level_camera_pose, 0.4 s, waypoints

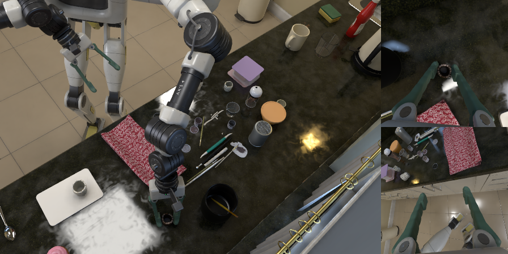R -198 947 749, 62 74 -26, -66 30 -69, 100. L 48 1038 277, 8 91 -41, -98 0 -18, 35. Camera 1065, 10 85 51, 99 -12 0
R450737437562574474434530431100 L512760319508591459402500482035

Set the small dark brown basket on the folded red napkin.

R450737437561575474434529430100 L512750322508591459402500482032
